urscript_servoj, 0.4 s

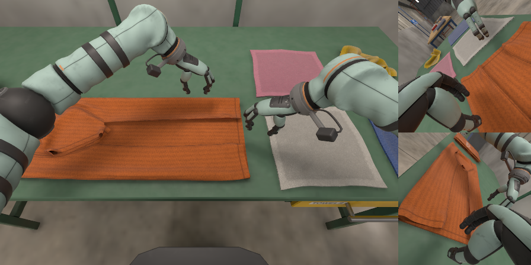R joints 51 65 -34 123 104 -79 17, 448 -153 899, 0 0 -100, 42 91 0, 37, tips 13 15 104, 18 64 106, 3 64 105. L joints 80 33 -51 71 116 -83 -14, 583 6 899, -1 0 -100, -9 100 0, 37, tips 13 -15 104, 18 -64 105, 3 -64 105. Torso joints 187. Base. Head 0 45. Camera 175 -1 1293, 55 0 -83, 0 -100 0
servoj([0.8863, 1.1313, -0.5861, 2.1482, 1.8083, -1.3705, 0.3034]) # right
rq_move(138) # right
set_thumb([0.013, 0.015, 0.104]) # right
set_index([0.018, 0.064, 0.106]) # right
set_middle([0.003, 0.064, 0.105]) # right
servoj([1.4047, 0.5696, -0.8935, 1.2412, 2.0311, -1.4456, -0.2455]) # left
rq_move(137) # left
set_thumb([0.013, -0.015, 0.104]) # left
set_index([0.018, -0.064, 0.105]) # left
set_middle([0.003, -0.064, 0.105]) # left
set_torso([0.187])
set_base([0.000, 0.000, 0.0000])
set_head([0.0001, 0.7840])

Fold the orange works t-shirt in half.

servoj([0.8793, 1.0513, -0.6201, 2.1935, 1.8910, -1.4288, 0.1328]) # right
set_thumb([0.013, 0.014, 0.104]) # right
set_index([0.017, 0.064, 0.105]) # right
servoj([1.4773, 0.3585, -0.9096, 0.9963, 2.0151, -1.4444, -0.3658]) # left
rq_move(138) # left
set_thumb([0.013, -0.015, 0.105]) # left
set_middle([0.003, -0.065, 0.105]) # left
set_base([0.000, 0.000, -0.0001])
set_head([0.0001, 0.7869])
